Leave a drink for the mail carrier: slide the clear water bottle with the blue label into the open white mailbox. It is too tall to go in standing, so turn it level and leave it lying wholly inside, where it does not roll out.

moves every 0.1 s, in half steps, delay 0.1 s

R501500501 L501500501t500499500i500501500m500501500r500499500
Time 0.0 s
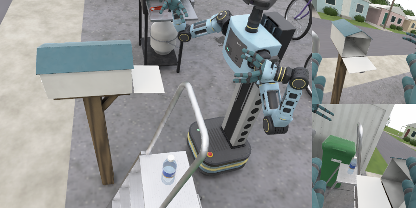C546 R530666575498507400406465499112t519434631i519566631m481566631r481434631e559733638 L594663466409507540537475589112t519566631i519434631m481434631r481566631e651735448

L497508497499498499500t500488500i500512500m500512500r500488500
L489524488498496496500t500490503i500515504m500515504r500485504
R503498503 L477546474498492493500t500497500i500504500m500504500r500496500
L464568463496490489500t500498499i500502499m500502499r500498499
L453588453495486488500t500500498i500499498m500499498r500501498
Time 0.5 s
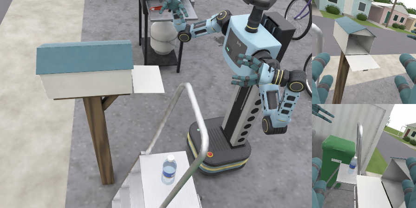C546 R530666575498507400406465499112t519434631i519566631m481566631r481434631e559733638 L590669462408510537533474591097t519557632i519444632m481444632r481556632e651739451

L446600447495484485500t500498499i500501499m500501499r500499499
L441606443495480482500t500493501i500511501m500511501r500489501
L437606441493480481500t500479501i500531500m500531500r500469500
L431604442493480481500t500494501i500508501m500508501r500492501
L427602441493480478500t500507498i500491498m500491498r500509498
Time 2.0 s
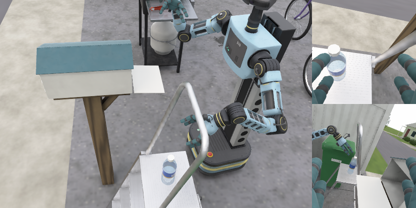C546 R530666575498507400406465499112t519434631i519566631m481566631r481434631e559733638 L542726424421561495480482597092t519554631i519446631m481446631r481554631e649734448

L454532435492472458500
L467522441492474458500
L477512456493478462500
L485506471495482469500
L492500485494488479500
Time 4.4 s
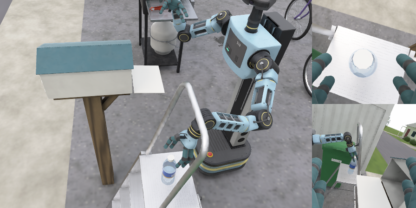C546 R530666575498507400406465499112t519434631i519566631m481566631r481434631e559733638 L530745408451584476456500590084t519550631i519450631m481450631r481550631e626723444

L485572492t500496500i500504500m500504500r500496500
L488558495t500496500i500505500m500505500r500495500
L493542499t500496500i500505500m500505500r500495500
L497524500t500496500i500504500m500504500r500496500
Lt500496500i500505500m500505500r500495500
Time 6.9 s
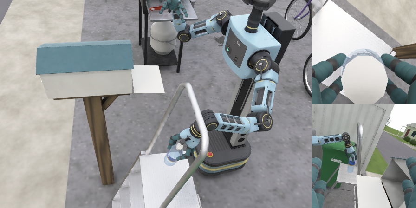C546 R530666574499507400406465499112t519434631i519566631m481566631r481434631e559733638 L533746416450586490437472573044t519530630i519469631m481468631r481530631e628726445

L511480515509494502500
L520468529519486503500
L528454544529478504500
L533446553534474504500
L535440557537470503500e507510504
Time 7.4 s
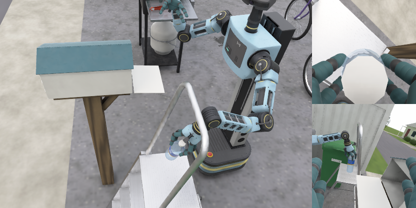C546 R530666574499507400406465499112t519434631i519566631m481566631r481434631e559733638 L536740421449586496431462561044t519529630i519469631m481468631r481530631e630726445

L536438559539470505500
L536438562539468505500
L535436563539468505500
L535434563537468503500e511496496
L532432563539468505500e522482487
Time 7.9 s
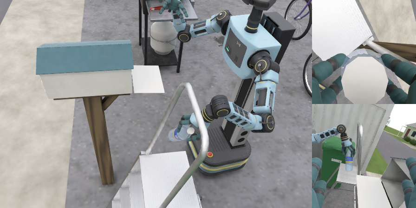C546 R530666575499507400406465499112t519434631i519566631m481566631r481434631e559733638 L543728434446584507422447532044t519529630i519469631m481468631r481530631e632728445

L532432563539468505500e526474483
L529434563539466505500e519480488
L527434564539466505500e516480488
L521436564539466505500t500475492m500542482e511482491
L514440566539466505500
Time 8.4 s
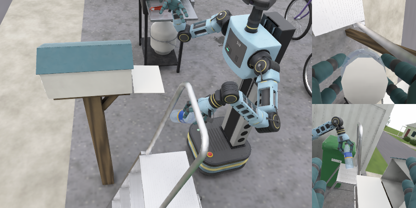C546 R530666575499507400406465499112t519434631i519566631m481566631r481434631e559733638 L548715446441579514420441497044t519529630i519469631m481468631r481530631e637724442

L508442566537466506500
L500446567536466505500
L493450568536466505500
L484454569537466506500
L477460571536464508500
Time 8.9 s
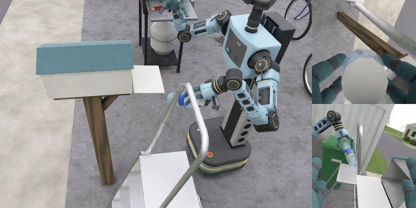C546 R530666575498507400406465499112t519434631i519566631m481566631r481434631e559733638 L547705460435574518426444463044t519529630i519469631m481468631r481530631e633722443

L468466573536464508500
L461470575536466508500
L452478575537466506500e436510524
L445484577534466506500e434516530
L435492579534464506500
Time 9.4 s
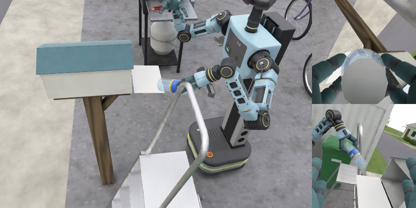C546 R530666575498507400406465499112t519434631i519566631m481566631r481434631e559733638 L537701475428567517442455432044t519529630i519469631m481468631r481530631e621723446

L431498581534464506500
L426506581536464508500
L421512583535464509500
L418516580533464511500
L417518579533464511500
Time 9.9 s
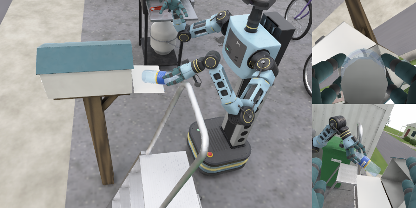C546 R530666575498507400406465499112t519434631i519566631m481566631r481434631e559733638 L521703491422561512464472411044t519529630i519469631m481468631r481530631e606726456

L414524573533464511500
L412526566532464512500
L410528556531464514500
L414528546529466512500
L424524532522472511500e470498540
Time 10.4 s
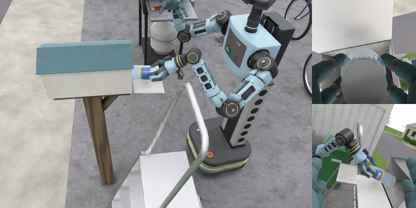C546 R530666575498507400406465499112t519434631i519566631m481566631r481434631e559733638 L501709504416554504491492401044t519529630i519469631m481468631r481530631e595730470

L439516518516478509500e478486518
L463506505509486508500e489486504
Le497494500
hold
hold
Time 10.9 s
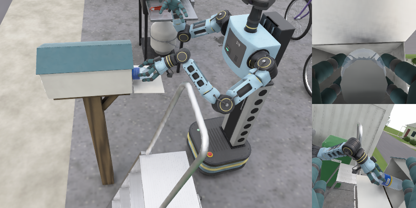C546 R530666575498507400406465499112t519434631i519566631m481566631r481434631e559733638 L492711506414551499501499400044t519529630i519469631m481468631r481530631e592727473

Lt499476493i501541482m501541482r501459480
L503496500502500504500
hold
hold
L506494500499500504500
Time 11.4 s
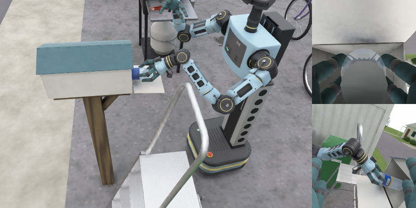C546 R530666575498507400406465499112t519434631i519566631m481566631r481434631e559733638 L492711506414551499501500400044t519530630i519469631m481468631r481530631e592728473

hold
hold
L487498499e493486496
L470500498e487474497
L450504496e479470506
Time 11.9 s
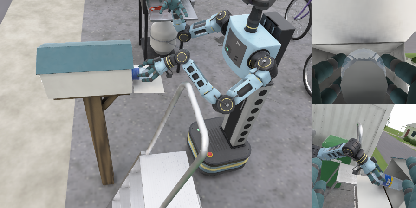C546 R530666575498507400406465499112t519434631i519566631m481566631r481434631e559733638 L490712506414550499501500400044t519530630i519469631m481468631r481530631e592726472

L436508497e475466513
L428508497500500506500e470460519
L423508496e466458526
L420506496i501541482m501541481r501459480
L420506496e462454546
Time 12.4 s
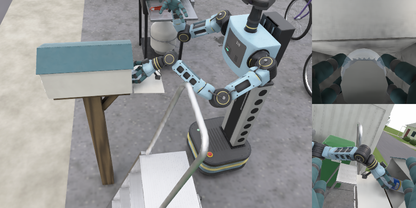C546 R530666575498507400406465499112t519434631i519566631m481566631r481434631e559733638 L476714506413550499501500400044t519530630i519469631m481468631r481530631e587720475

L422504498e462444549
L426502499
L436500497
L446500498
L462502498
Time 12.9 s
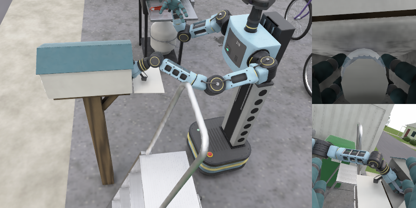C546 R530666575498507400406465499112t519434631i519566631m481566631r481434631e559733638 L458716505413549499501500400044t519530630i519469631m481468631r481530631e579707488

L476504500
L490502499
hold
Li501541483m501541482r501459480
Li501541483m501541482r501459480
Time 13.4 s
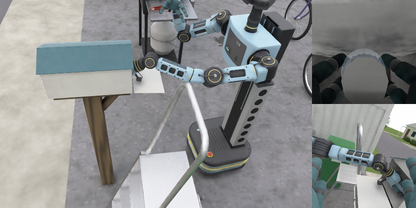C546 R530666575498507400406465499112t519434631i519566631m481566631r481434631e559733638 L454717505412548499501500400044t519530630i519469631m481468631r481530631e577704494

Li501541482m501541481r501459480
Li501541482m501541481r501459479
L504500498500500497500t500487498i501522494m501523494r501477493
Lt500501500i500500501m500500501r500500501
Lt500502500i500498500m500498500r500502500
Lt500503500i500496500m500496500r500503500
L504502498t500507500i500493499m500493499r500508499
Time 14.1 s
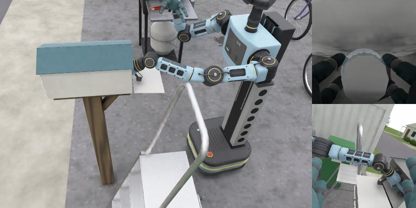C546 R530666575498507400406465499112t519434631i519566631m481566631r481434631e559733638 L454717505413549499501500400050t519533630i519466631m481465631r481533631e577702495

Lt500508501i500493500m500493500r500508500
Li500495500r500506500
Lt500502500i500498500m500498500r500502500
L514496499t500503500i500497500m500497500r500503500
L527496500m500499500
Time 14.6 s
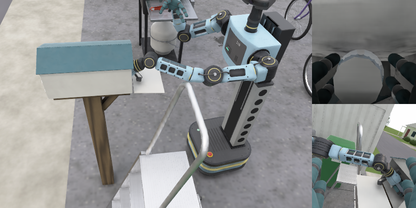C546 R530666575499507400406465499112t519434631i519566631m481566631r481434631e559733638 L454717505413549499501500400065t519541631i519459631m481458631r481541631e577703494

L547492499
L565488499
L585482500
L601474501
L609464500t500512500i500488500m500488500r500512500
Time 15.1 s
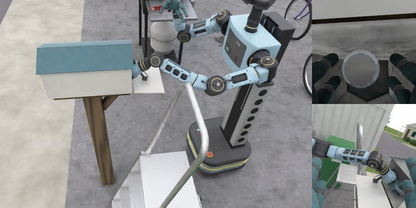C546 R530666575499507400406465499112t519434631i519566631m481566631r481434631e559733638 L465715505413549499501499400069t519543631i519457631m481457631r481543631e583713480

L613454499500500500500t500520500i500480500m500480500r500520500
L612450500i500482500
L612450500
L605450502
L595456501
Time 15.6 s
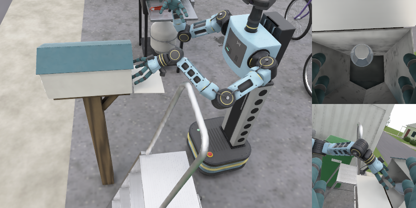C546 R530666575499507400406465499112t519434631i519566631m481566631r481434631e559733638 L485707506413549498502500400108t519563631i519438631m481438631r481561631e590716469

L578462500
L559470499
L540480500
L523488501
hold
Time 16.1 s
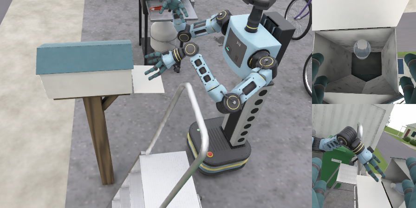C546 R530666575499507400406465499112t519434631i519566631m481566631r481434631e559733638 L501700506413549498501499400110t519563631i519437631m481437631r481563631e594716463

hold
hold
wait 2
L503498497
hold
hold
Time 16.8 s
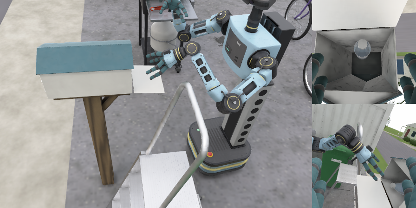C546 R530666575498507400406465499112t519434631i519566631m481566631r481434631e559733638 L502699506413549499501499400110t519563631i519437631m481437631r481563631e594716463

hold
hold
hold
hold
hold
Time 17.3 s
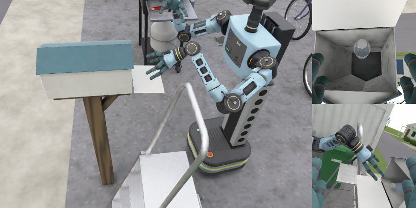C546 R530666575498507400406465499112t519434631i519566631m481566631r481434631e559733638 L502699506413549499501499400110t519563631i519437631m481437631r481563631e594716463

hold
hold
hold
hold
hold
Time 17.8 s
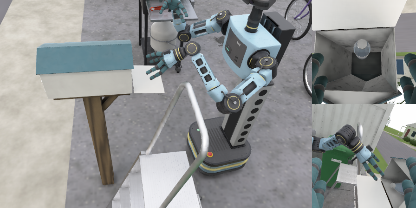C546 R530666575498507400406465499112t519434631i519566631m481566631r481434631e559733638 L502699506413549499501499400110t519563631i519437631m481437631r481563631e594716463

done
